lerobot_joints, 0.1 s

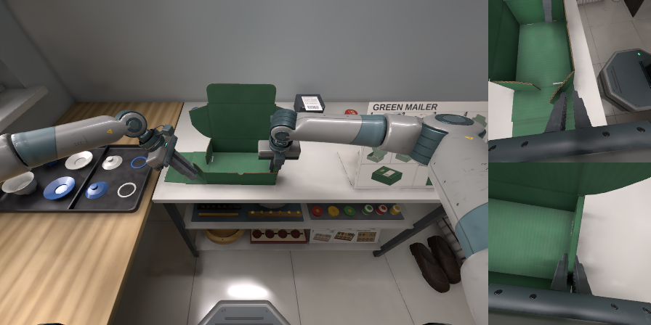R joints 77 29 -94 103 66 -80 -103, 617 -111 18, 18 -1 -98, -1 -100 1, 9. L joints 72 51 -87 101 -80 60 -47, 583 184 44, -2 -51 -86, -100 1 2, 14. Torso joints 662. Base. Head 0 49. Camera 133 2 624, 66 0 -75, 0 -100 0
{"right_j1.pos": 76.9, "right_j2.pos": 29.4, "right_j3.pos": -94.1, "right_j4.pos": 102.7, "right_j5.pos": 66.0, "right_j6.pos": -80.4, "right_j7.pos": -103.0, "right_grip.pos": 7, "left_j1.pos": 71.6, "left_j2.pos": 50.9, "left_j3.pos": -86.5, "left_j4.pos": 101.0, "left_j5.pos": -80.4, "left_j6.pos": 59.8, "left_j7.pos": -47.5, "left_grip.pos": 11, "t1.pos": 661.7, "forward.pos": 0.0, "left.pos": 0.0, "turn_left.pos": 0.0, "pan.pos": 0.0, "tilt.pos": 48.8}

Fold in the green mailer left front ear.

{"right_j1.pos": 77.1, "right_j2.pos": 29.1, "right_j3.pos": -94.4, "right_j4.pos": 102.4, "right_j5.pos": 66.3, "right_j6.pos": -80.8, "right_j7.pos": -104.0, "right_grip.pos": 3, "left_j1.pos": 73.5, "left_j2.pos": 42.5, "left_j3.pos": -87.2, "left_j4.pos": 94.7, "left_j5.pos": -79.6, "left_j6.pos": 62.3, "left_j7.pos": -45.3, "left_grip.pos": 11, "t1.pos": 661.6, "forward.pos": 0.0, "left.pos": 0.0, "turn_left.pos": 0.0, "pan.pos": 0.1, "tilt.pos": 48.8}
